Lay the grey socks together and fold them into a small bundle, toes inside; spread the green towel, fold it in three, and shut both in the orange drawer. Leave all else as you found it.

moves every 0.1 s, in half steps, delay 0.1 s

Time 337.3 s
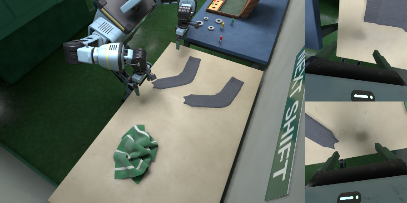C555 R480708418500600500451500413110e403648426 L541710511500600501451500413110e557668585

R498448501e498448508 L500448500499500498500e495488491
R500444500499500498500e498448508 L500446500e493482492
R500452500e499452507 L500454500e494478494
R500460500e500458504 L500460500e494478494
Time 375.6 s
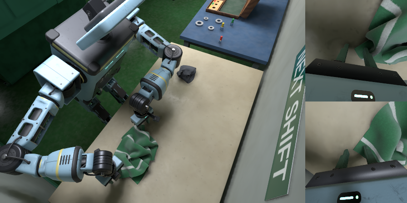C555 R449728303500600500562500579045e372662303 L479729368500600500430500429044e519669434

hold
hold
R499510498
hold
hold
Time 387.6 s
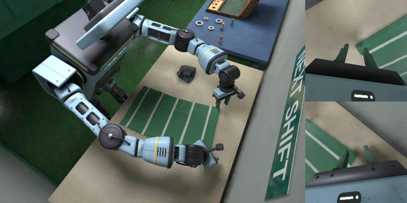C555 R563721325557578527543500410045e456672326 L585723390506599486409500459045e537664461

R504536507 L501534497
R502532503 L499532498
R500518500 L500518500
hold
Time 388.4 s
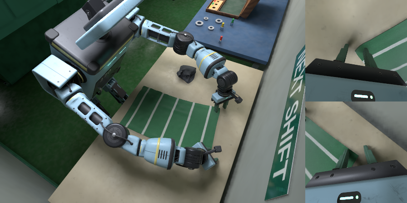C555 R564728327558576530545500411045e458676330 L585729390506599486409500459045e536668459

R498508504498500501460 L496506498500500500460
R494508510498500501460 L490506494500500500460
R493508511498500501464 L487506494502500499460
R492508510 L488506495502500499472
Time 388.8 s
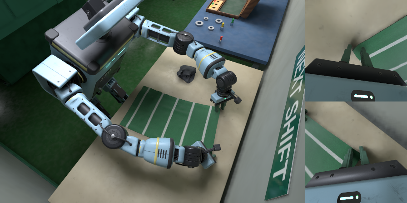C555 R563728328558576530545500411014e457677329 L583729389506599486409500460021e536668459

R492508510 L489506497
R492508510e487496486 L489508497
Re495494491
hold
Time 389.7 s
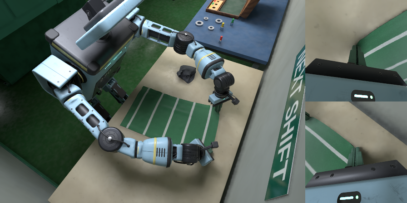C555 R562728331558576529545500411007e454677325 L581729388506599486409500459002e537668460

R507450484500500500530
R511458480
R510474485
hold
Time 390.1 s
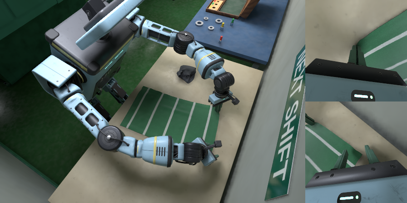C555 R563719328558576529545500411052e456672325 L581729388506599487409500459002e537668460

hold
hold
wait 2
R501502497
hold
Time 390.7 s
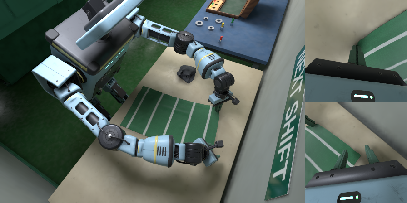C555 R564718327558576529545500411052e456671326 L581729388506599486409500459002e537668460

hold
R500500500
hold
R502504499
R505526501
R507550505
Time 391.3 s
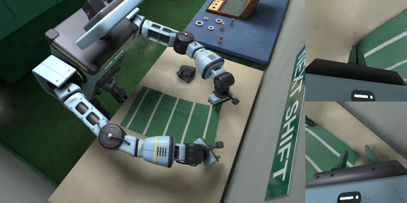C555 R564719327558576529545500411052e456672326 L581729388506599487409500459002e537668460

R506554503501500502500
R503540501
R500522500
hold
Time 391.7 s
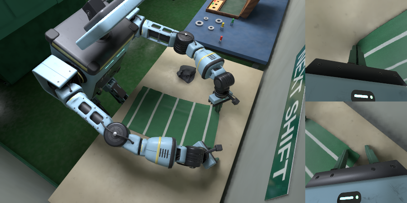C555 R565728328558576530545501411052e459676331 L581729388506599486409500459002e537668460

L499508498
hold
hold
R497506506498500501460
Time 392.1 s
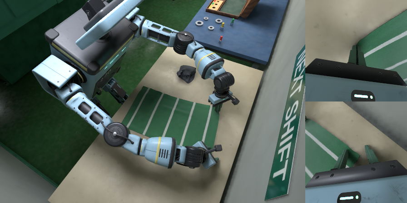C555 R565728328558576530545501411052e459676331 L581729388506599487409500459002e537668460

R494506513498500501460
R492506514498500501460
R494506513498500501469
R494506513
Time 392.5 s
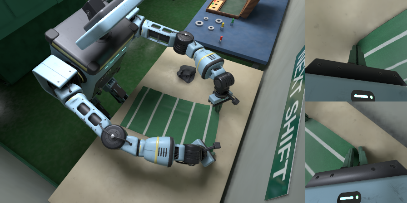C555 R563728331558576529545500411009e457677328 L581729388506599487409500459002e537668460

R491506512
R493506509
hold
hold
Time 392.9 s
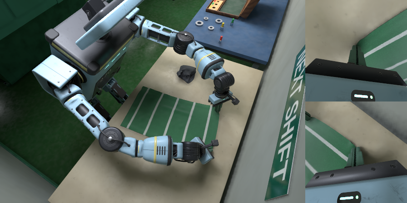C555 R562728333558576529545500411002e455677326 L581729388506599487409500459002e537668460

R483476507492492502500e485478479 L484478505502510499500
R464446514484484505500e471458459 L468448512503522498500
R451426515477476504500 L455426517503530498500
R442428520474470506500 L445426521506536499500e517462541
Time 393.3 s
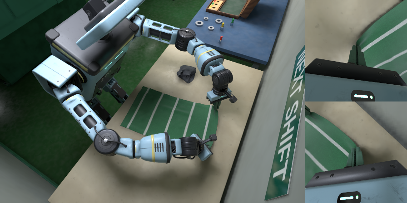C555 R558720334554579527552494415002e451673322 L577722389506599487405502469002e539666464

R433434523470462508500 L438432525508544498500e515458542
R423442527467456510500 L430440527508550498500e512468544
R417454528467454510500 L425454530508554498500e509478543
R417464528467452510500 L422464529508554498500
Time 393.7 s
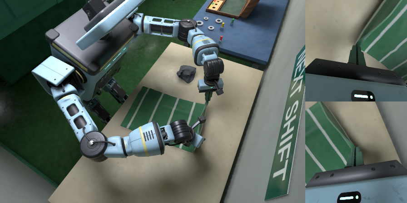C555 R543707339543588522574480436002e444663314 L563708394505599490400505502002e542658474

R417482528470450513500 L422478529509554499500
R417490528471450514500e479472487 L424488528507554500500
R417502528474448515500e480476489 L425500530507554500500
R416510526474448515500e480482489 L423510531507554500500
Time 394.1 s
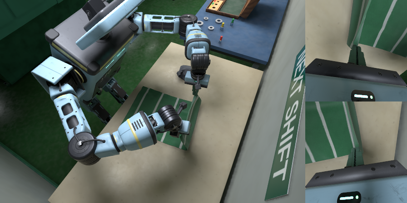C555 R525703345529595515593476471002e438656310 L546704401503600493409506541002e543656481

R416526526477448516500e483494491 L422524529507554500500
R418534527480448517500e487500494 L426534527507552500500
R423546527482450517500e494506497 L432544526505548501500
R430554523485454518500 L438554525505544501500
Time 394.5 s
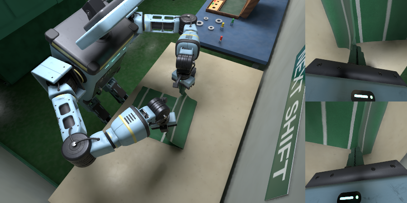C555 R507709351514599507598485511002e434654308 L530710407502600497431503573002e543658484

R442556520489462516500 L448556521504538500500
R454554516493470511500 L458554515503530501500
R461554513493476509500 L464554514504524502500
R468550512495480507500 L469550511503522501500e497520499
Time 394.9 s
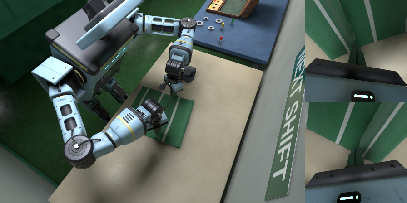C555 R495721355503600502593496538002e433658307 L519721411500600500452500588002e543664485

R483530507497488506500 L482532506
R494512501499494503500 L495512503500504500500
hold
hold
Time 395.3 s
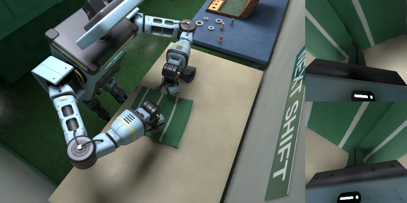C555 R492726356500600500589500545002e434661308 L516727412500600500459500591002e543667485

R497500499500500500540 L498500501500500500540
R496500498500500500540 L498500504500500500540
R491498496500500500540 L496498509500500500540
R485492495500500500526 L495492515500500500529
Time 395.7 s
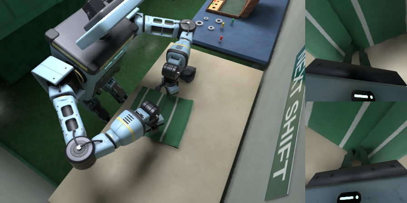C555 R491726356500600500589500545030e433661307 L516727413500600500459500591027e543667485

R484472493 L493474516
R490454492500504500500 L497456511500498500500
R507450489500520500500 L512450500500482500500
R526458485500538500500e512474505 L528456488501464502500
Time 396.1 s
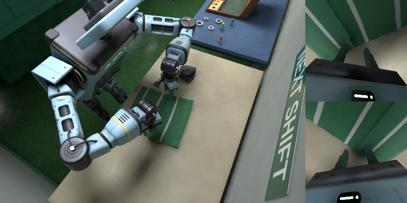C555 R489720354500600500591500542048e430658306 L515720416500600500457500590049e543664488

R538474482501550502500 L538472482501454502500
R542490480501554502500 L540488481500452500500e500488493
R541498478500556500500 L542496480499450498500
R539500479500556500500 L542500480500448500500
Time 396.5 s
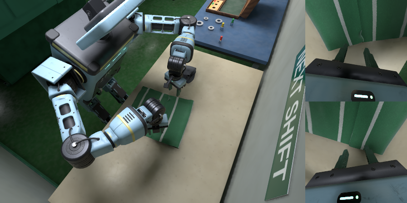C555 R497715350499600500600501507048e433655307 L523715412500600500430500571049e543661487

R540502481500556500500 L542504480500448500500
R542502480500556500500 L542502480498448501500
R542502480499556498500 L542502480498450501500
R541502478499556498500e524496514 L542502480500450500500
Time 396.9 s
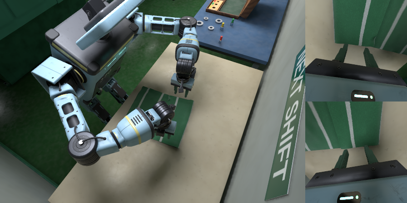C555 R506715346499600500594501465048e437656309 L532715408499600500408499539049e543662485

R541502478500554500500 L542502480499450498500
R541500478500554500500 L542500480499450498500e499494482
R540502481500556500500 L542500480500450500500e498494480
R542502480499556498500 L542500480500448500500e497498479
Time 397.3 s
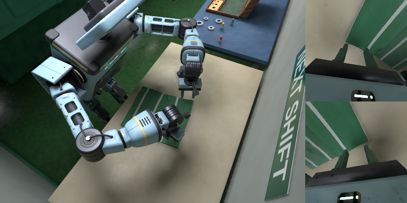C555 R515715342499600500571501430048e443655313 L541716403500600500400500502049e543662481

R542502480499556498500 L542502480500448500500e497500479
R537502481500550500500 L538504482500454500500
R523500489500532500500 L523502489499472498500
R509500495 L509500495499490498500
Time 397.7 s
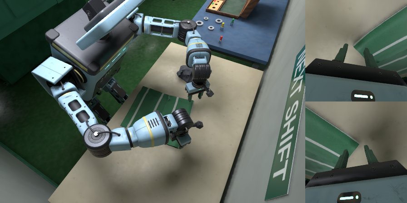C555 R523716337499600500540500408048e448656317 L550716399499600500406499467049e542661477

hold
hold
hold
hold
R500536500500502500500 L498536508500498500500
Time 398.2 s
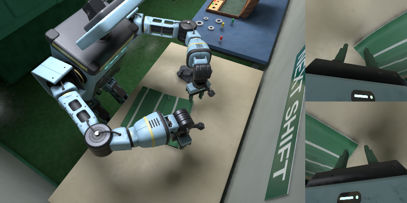C555 R523716337500600500538500407048e449656317 L550716399500600500406500465049e542661476

R500570500 L496570516500496500500
R500574500500502500500 L498574513500496500500
R502552499e499520503 L500552504
R498528501 L500528500
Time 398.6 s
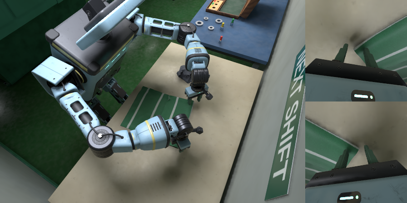C555 R523727337500600500537500407048e449662318 L550727401500600500407500463049e542667478

hold
hold
hold
R497510506500500500460 L492512498502500499460
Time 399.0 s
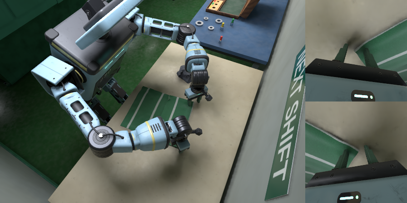C555 R523729337500600500536500407048e450662318 L550729401500600499407499463049e542668478

R495510512500500500460 L486510496502500499460
R494508513498500501460 L486510496502500499460
R494508510 L488510495
R494508510 L489508497
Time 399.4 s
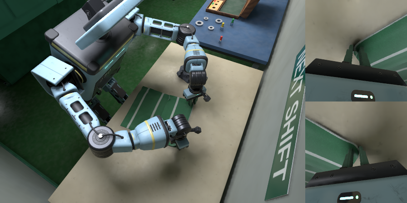C555 R522729340500600501537501407011e449663318 L547729400499600499407499463013e541669478

R493506509 L489508497
R495506507 L489508497
R498506504500500500500
hold
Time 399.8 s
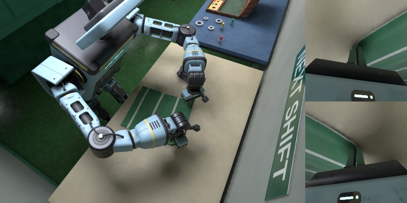C555 R522729342500600500536500407004e449662318 L545729399500600499407500463004e541669477

hold
R482476508500490500500 L483478507501510502500
R466446513500480500500 L467448515501520502500e507468517
R455426517500472500500 L457426521500528500500
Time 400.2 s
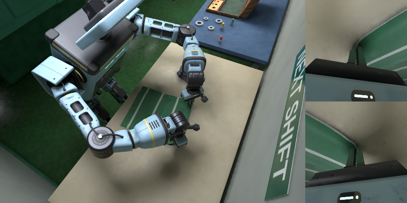C555 R520727343500600500539500408004e448662317 L543728400500600500406500466004e541668477

R448424521500466500500e468458477 L450424525500534500500
R437428527498458501500e463460476 L440426528500542500500
R428434531499452503500e458464476 L430432534503548501500
R418444534501446502500e457470479 L420444538503554501500
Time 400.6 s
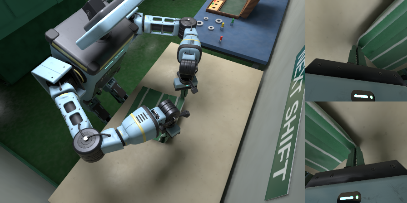C555 R509711347501600500560499420004e441653311 L533712405500600499401500490004e543660482

R413454537501442502500 L417456540500556500500
R410472536498442501500 L414472543502558499500
R410484536498440501500 L414484543503560501500
R410498536499440503500 L413498542503560501500
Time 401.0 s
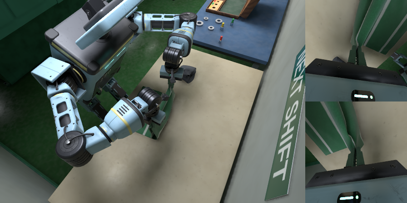C555 R491702355501600500587499450004e431649306 L515702413500600499405501530004e543655485

R409512535499442505500e466504485 L413512542503558501500
R411530534501442509500e476510491 L416530542505558501500e499512482
R415542533503444512500e485520495 L420542542508556502500
R424550528506450518500e495526499 L429550537509550504500
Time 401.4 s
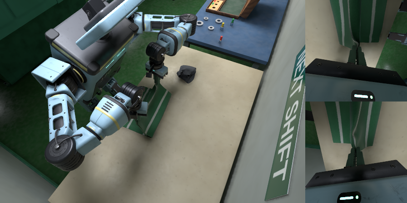C555 R472704364499600501600501491004e424650303 L496704422499600500426500567004e543657483

R435556524505456520500 L438556532509544504500
R448558519506464518500 L451558527509534504500
R458556515504472514500 L460558523508528502500
R463556512504478514500 L467558519508524502500
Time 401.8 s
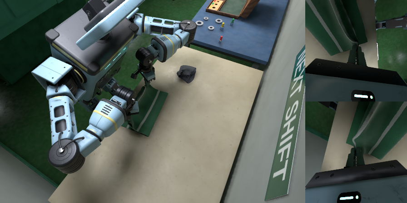C555 R459715370487599504596512523004e423657303 L483715428498600505450495586004e542664477

R468552509503480512500 L472554519508522502500
R481534504502488508500 L482534513
hold
R498504497498498501500 L501504502
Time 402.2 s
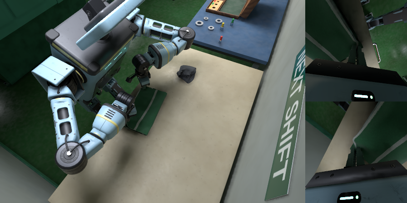C555 R452724372479598505591518536004e424663304 L477725431497600509463491592004e540671473

hold
hold
hold
R497500495498500501540 L500502504502502499540
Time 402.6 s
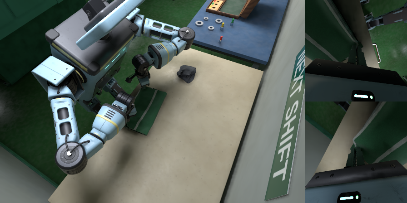C555 R452725372479598505591517537004e424663304 L477725431497600509463491592004e540671473

R494500494499500503500 L500502507503502501540
R490500494500500507500 L497500511508500502533
R485494495502500511500 L495494515514500504500
R485474495502500511500 L494474513515500503500
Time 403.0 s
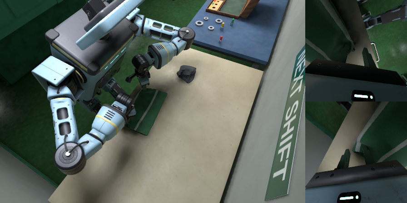C555 R450724371476597505591521537044e423663303 L476725433496599513463487592045e540671474

R489454493502502511500 L497456511513498502500
R495446491495518507500e495460496 L507446508507494500500
R502448487489536504500e490462494 L518448508503492501500
R504462484486548499500e480472493 L524462509499490498500
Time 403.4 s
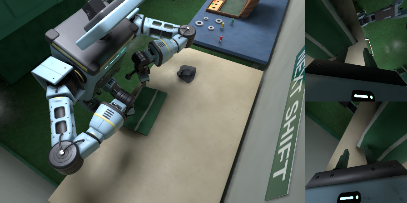C555 R449715369471595506592527528044e422658303 L477715435495598520461480590045e541666472

R505480481485552497500e478482494 L526478508498486497500
R503488482485552497500 L527486507498486497500
R505490481485554497500 L530488508498486497500
R505490481485554497500 L528490509498486497500
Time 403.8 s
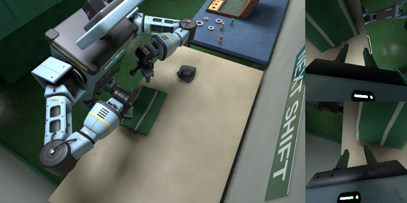C555 R450710365475597506596526488044e417654301 L483710437495598518452482586045e542662479

R505490481485554497500 L527490507498486497500
R505490481486552496500 L527490507498488497500
R505488481486554496500e479486496 L528490509496488498500
R503488482488554495500e478482499 L528490509495486496500
